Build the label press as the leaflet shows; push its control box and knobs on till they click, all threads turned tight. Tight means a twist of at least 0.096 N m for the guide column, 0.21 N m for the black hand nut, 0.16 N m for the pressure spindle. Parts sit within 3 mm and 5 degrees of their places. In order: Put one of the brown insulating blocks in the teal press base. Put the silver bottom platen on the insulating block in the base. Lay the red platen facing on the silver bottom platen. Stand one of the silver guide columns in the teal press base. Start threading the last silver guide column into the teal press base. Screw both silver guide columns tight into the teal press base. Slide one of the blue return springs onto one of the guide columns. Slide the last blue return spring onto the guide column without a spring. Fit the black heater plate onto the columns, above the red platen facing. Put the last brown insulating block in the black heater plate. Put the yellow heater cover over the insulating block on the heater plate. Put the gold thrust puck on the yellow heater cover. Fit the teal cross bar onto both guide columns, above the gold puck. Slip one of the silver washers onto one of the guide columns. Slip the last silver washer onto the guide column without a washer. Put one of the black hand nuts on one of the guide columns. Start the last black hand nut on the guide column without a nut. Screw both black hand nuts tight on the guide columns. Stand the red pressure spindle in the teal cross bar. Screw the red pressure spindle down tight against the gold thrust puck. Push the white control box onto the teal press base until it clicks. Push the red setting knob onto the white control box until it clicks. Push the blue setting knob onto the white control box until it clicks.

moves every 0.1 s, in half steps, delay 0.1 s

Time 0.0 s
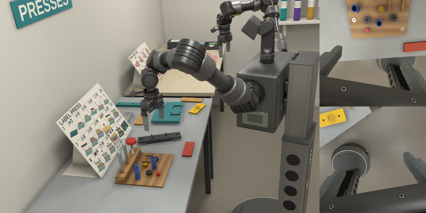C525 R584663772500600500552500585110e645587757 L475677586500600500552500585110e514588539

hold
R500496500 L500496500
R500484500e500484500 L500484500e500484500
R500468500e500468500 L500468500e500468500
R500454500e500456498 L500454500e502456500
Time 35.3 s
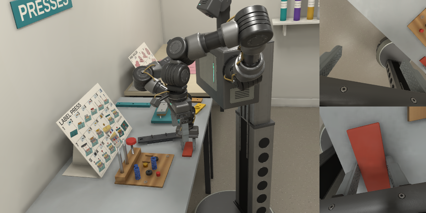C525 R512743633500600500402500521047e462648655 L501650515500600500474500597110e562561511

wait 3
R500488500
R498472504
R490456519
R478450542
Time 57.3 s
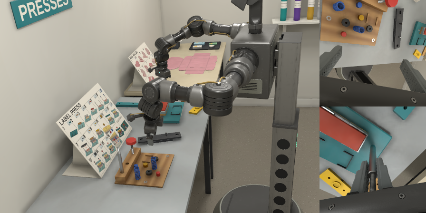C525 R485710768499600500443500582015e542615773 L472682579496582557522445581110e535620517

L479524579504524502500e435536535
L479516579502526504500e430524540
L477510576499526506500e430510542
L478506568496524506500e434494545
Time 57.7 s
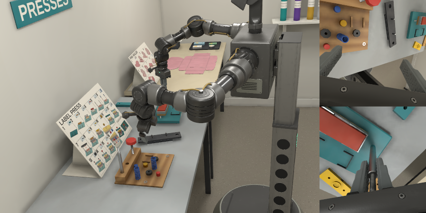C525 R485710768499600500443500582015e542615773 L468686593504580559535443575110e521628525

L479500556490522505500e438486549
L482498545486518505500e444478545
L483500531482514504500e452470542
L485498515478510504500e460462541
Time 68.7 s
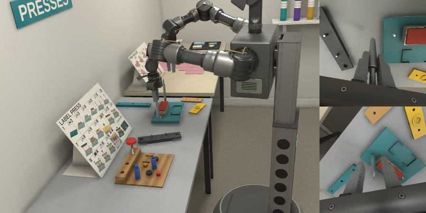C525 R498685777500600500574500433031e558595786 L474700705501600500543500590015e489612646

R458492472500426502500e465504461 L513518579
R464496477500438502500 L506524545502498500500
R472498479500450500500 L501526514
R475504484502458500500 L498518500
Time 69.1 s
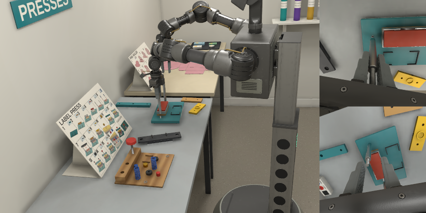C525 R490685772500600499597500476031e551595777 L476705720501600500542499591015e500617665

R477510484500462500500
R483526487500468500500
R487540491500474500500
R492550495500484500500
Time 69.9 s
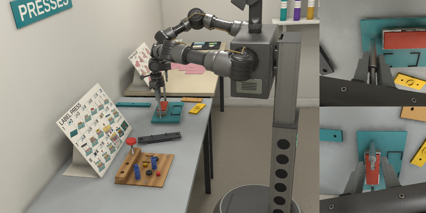C525 R485699768501600500600499506031e543603771 L476706719501600500542499591015e500619665

R502552500
R500544500
R500532500
R500518498
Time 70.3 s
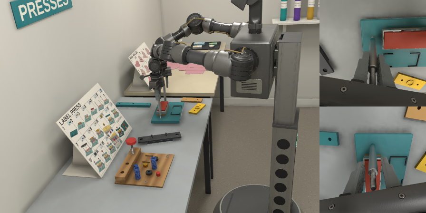C525 R485709768501600499600500506031e542611771 L476706719501600500542499591015e500619665

L502498498
hold
hold
hold
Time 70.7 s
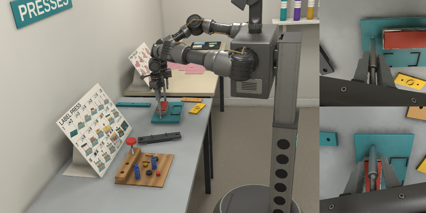C525 R485711768500600499600500506031e541612771 L476706719501600500542499591015e500619665

hold
L500500500
L500504500
L502508502
L502508500498500502500
L500510500
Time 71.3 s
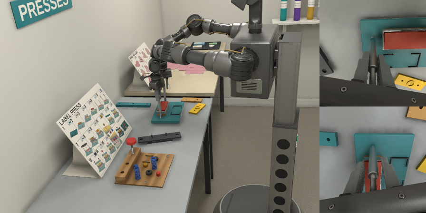C525 R485711768500600500600500506031e541612771 L476708719501600500542499591015e500620665

L500510500500500500500
L500514500
L500518500
hold
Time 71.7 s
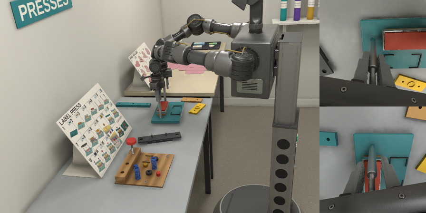C525 R485711768500600500600500506031e541612771 L476708719500600500542500591015e501621666

R498502502 L500520502
hold
R496502502 L498502502
hold
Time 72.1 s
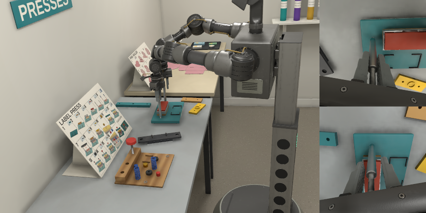C525 R485711768500600500600500506031e541612771 L476708719500600500542500591015e501621666

hold
L502498500
hold
hold
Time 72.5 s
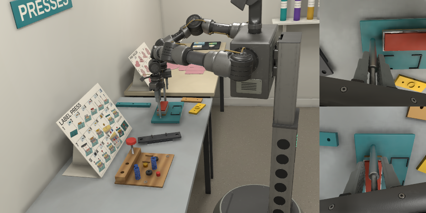C525 R485711768500600499600500506031e541612771 L476709720501600500542500591015e501621666

L500500500
L498502502
L496502500
L496500496
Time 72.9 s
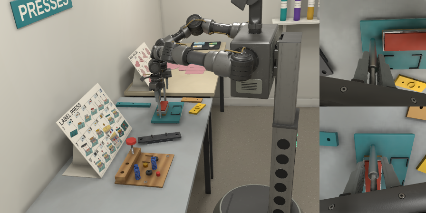C525 R485711768500600500600500506031e541612771 L476709720501600499542500591015e501622666

L499498494
L503498492
L504498494
L506498497
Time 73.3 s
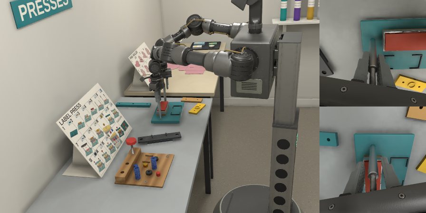C525 R485711768500600499600500506031e541612771 L476709719501600501542499591015e500621665

L510498499
L510498503
L508498505
L505498506
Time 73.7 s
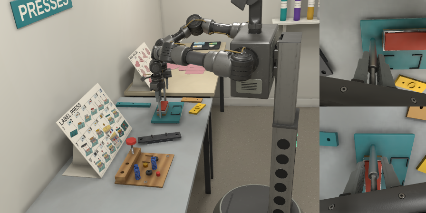C525 R485711768500600500600500506031e541612771 L476709719499600500542500591015e500621665

L501498508
L497498508
L496498504
L494498501
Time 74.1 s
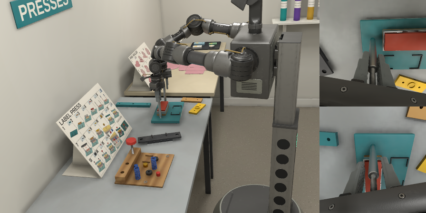C525 R485711768500600500600500506031e541612771 L476709720501600499542501591015e502622668

L494498499
L494498496
L498498496
L502498496
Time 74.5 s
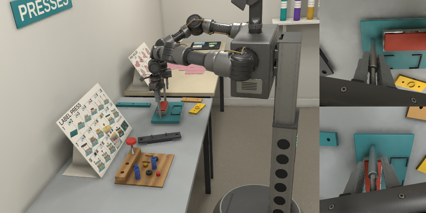C525 R485711768500600499600500506031e541612771 L476709719502600500542500591015e501622667

L504498498
L504500500
hold
L502498502
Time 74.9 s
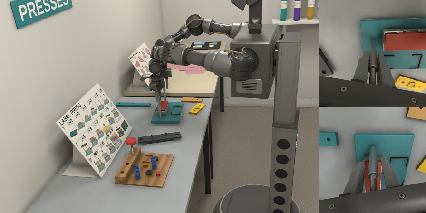C525 R485711768500600500600500506031e541612771 L476709719501600500542500591015e501622666

hold
hold
hold
L500502500
L500504500
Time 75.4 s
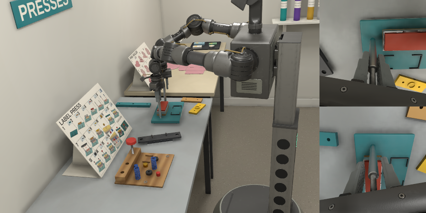C525 R485711768500600500600500506031e541612771 L476709719501600500542500591015e501622666

L502506498
L502506498
hold
hold
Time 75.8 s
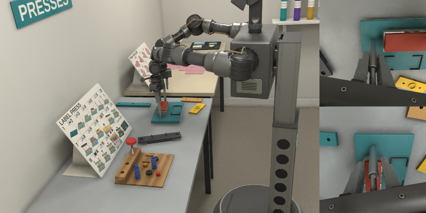C525 R485711768500600500600500506031e541612771 L476710719501600500542500591015e501623666

R502500500
hold
L500498500
hold
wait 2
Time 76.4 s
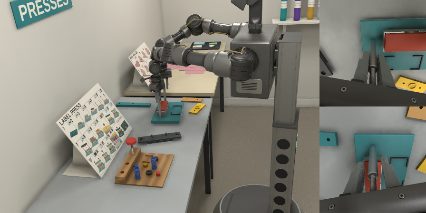C525 R485711768500600500600500506031e541612771 L476710719501600500542500591015e501623666

R502500500500500500479 L502500500500500500504
R502500502502502500500 L502502500500502502500
hold
R502500500500504500500 L502502500500506500500
R502500500500518500500 L502502500500522500500
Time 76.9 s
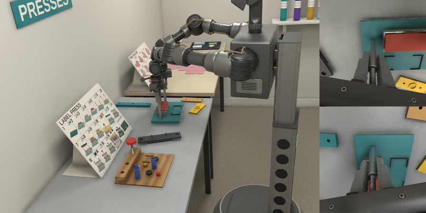C525 R485711769500600500600500505015e541612771 L476710719500600500543500590015e501623666

R502500498500534500500e503518510 L502502500500540500500
R502500500500542500494 L502502500500546500500
R502500500500542500500 L502502500500544500500
R502500500500542500500 L502502500502542500500
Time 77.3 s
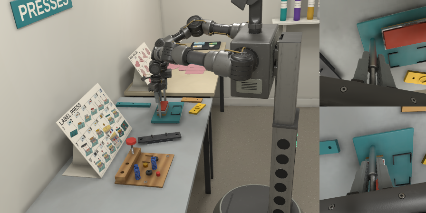C525 R485711769500600500599500485015e542615772 L476710719500600500562500579015e501621666

R500500500500540500500 L502502500502542500500
R500500498500540500500 L502502500500542500500
R502500500500546500500 L502502500500548500500
R500500500500574500500 L502502500502574500500
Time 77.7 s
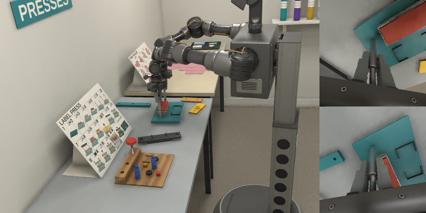C525 R485711769500600500592500460015e542617773 L476710719500600500580500560015e501620666

R500500500500602500500 L502502500502604500500e498496496
R500500498500618502500 L502502500500620500500
R500500500500622502500 L500502500500624500500e498502500
R500500500500622500500e502506502 L500502498500624500500e496504500
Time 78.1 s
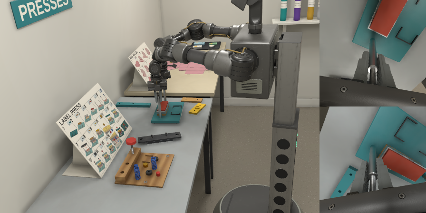C525 R485711768500600500554500416015e542621774 L476710719500600500600500504015e501618666

R500500500500620500500e500498500 L500502498500622500500e500504500
R500500500500622500500e502498502 L500502498500622500500e498502500
R500500500500622500500e502498502 L500502500500622500500e498502500
R500500500500622500500e502498504 L500502500500622500500e498502500
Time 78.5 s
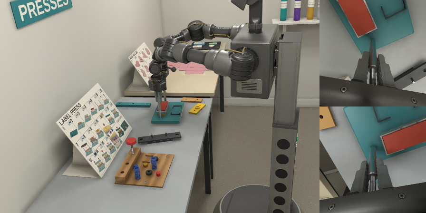C525 R485711768500600500459500409015e542622774 L476710719500600500557500418015e501618666

R500500502500622500500e502502502 L500502500500624500500e500502500
R500500502500622500500e500500502 L498502500500622500500e498502498
R500500502502622500500e500500500 L498502500500624500500e500502500
R500500502500622500500e500498500 L498502500500624500500e498500498
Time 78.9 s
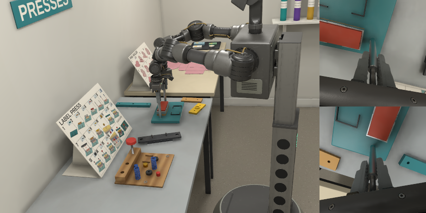C525 R485711768500600499404500474015e543622774 L476710719500600500473500404015e501618666

R500500502500624500500e500500500 L498502500500624500500e498500498
R500500502500624500500e500500500 L498502502500624500500e500502500
R502500502500622500500e500498502 L498502502500622500500e502500500
R502500502500622500500e500498500 L500502502500624500500e502500500
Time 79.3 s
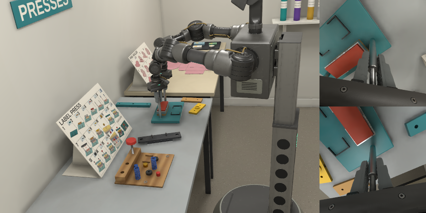C525 R485711768500600500413500549015e543622775 L476710719500600500413500451015e501618666

R502500502500622500500e500500500 L500502502500624500500e502500500
R502500502500624500500e500502498 L500502502500624500500e502504500
R502500502500622500500e500500500 L500502502500622500500e504504502
R502500500500622500500 L500502502500624500500
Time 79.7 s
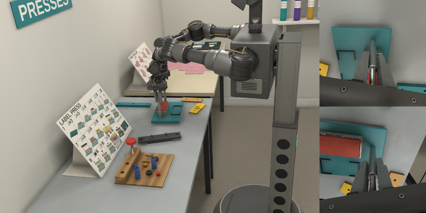C525 R485711768500600500493500600015e543622775 L476711719500600500412500547015e501618666

R502500500500612500500e502514502 L502502502500614500500
R502500500500574500500 L502502502500574500500
L502502500500528500500
hold
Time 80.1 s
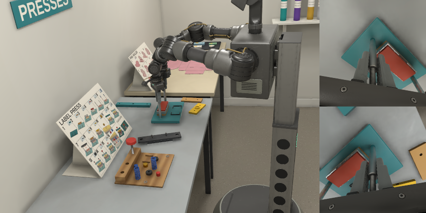C525 R485711768500600500563500578015e543624775 L476711719500600500468500595015e502615666

hold
L500498500500500500500
hold
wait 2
R502500500500498500510 L502502500500498500510
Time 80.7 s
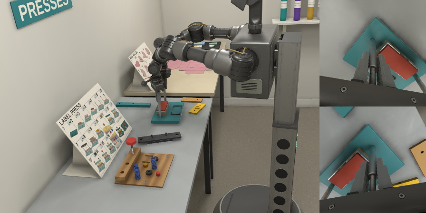C525 R485711769500600500565500576015e543624775 L476711719500600500470500596015e502615666

R502500500500498500508 L502504500500496500508
hold
R500500500500494500500 L502504500500494500500
R498500500500478500500 L500500500500476500500
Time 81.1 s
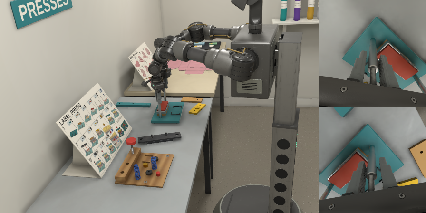C525 R485711769500600500564500577025e543624775 L476711719500600500469500595024e502615666

R498498498500456500500 L500500500500454500500
R500498498500424500500 L500500500500422500500
R500498500500394500500 L500500500500394500500
R500500500500380500500e498472496 L500498500500380500500
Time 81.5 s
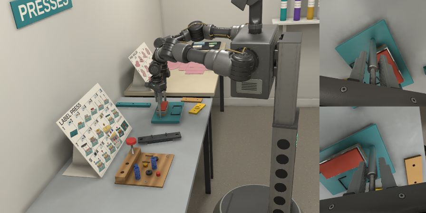C525 R485711769500600500528500596023e543623775 L476711719500600500432500573023e501618666

R500500500500376500500 L500500500500376500500
R500498500500376500500 L500500500500376500500
R500498498500378500500 L500500498498378500500
R500500498500376500500e498490496 L500500498498376500500e504506504
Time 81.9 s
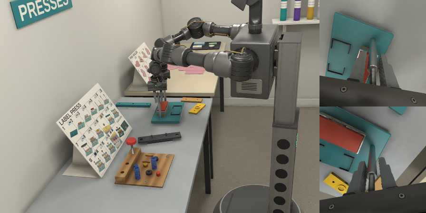C525 R485711769500600500443500582023e542618773 L476711719500600500400500493023e500623665

R500500500500378500500e498498498 L500500500500378500500e500496498
R500500500500376500500e500500500 L500500500500376502500e500496500
R500500500502378500500e500500500 L500500500500378500500e500500500
R500500498502376500500e500502500 L502500500500376500500e500500502
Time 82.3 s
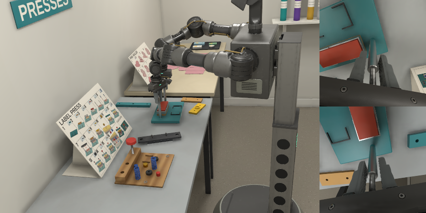C525 R485711769500600499402500519023e542616773 L476711719500600500433500426023e500624666

R500500500500376500500e500502502 L500498500500376500500e500498500
R500500500500376500500e502500502 L500498500500378500500e502498500
R502500500500378500500e500498500 L500500500500378500500e500500500
R502498500500378500500e500496500 L500500500500376500500e502502498
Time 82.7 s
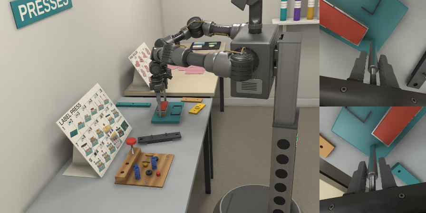C525 R485712768500600500432500427023e542617773 L476711719500600500527500404023e501624666

R500498500500376500500e500498500 L500500498500376500500e498502498
R500500498500376500500e500502500 L500500498500376500500e500502498
R500500498500376500500e500502502 L500500500500376500500e500500500
R500500500500378500500e502502504 L502500500500376500500e500500500
